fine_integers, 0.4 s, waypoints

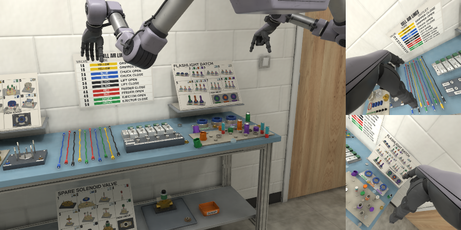R 434 -376 1308, 0 0 -100, 100 0 0, 72, tips 15 -12 123, 26 105 125, 5 44 74, -11 40 66, -27 37 60. L 591 424 1308, 0 0 -100, -100 0 0, 96, tips 15 12 123, 26 -105 124, 5 -106 125, -16 -106 122, -40 -102 103. Base. Camera -655 724 1402, 85 -45 -28, -48 -88 -3
43364,-37633,130847,22209,22216,-40,7161,1496,-1229,12298,2589,10513,12454,500,4350,7413,-1130,3999,6587,-2701,3746,5952,59116,42427,130814,22213,-22209,15,9600,1502,1198,12309,2592,-10543,12444,500,-10620,12530,-1612,-10634,12168,-3973,-10203,10318,0,0,0

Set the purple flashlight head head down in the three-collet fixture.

43457,-37561,130871,22214,22220,-4,7100,1499,-1201,12307,2592,10440,12445,500,4324,7461,-1109,4033,6565,-2670,3753,5943,59218,42493,130941,22217,-22217,4,9600,1501,1198,12309,2592,-10543,12443,500,-10620,12530,-1612,-10634,12168,-3972,-10203,10318,7184,1261,2243
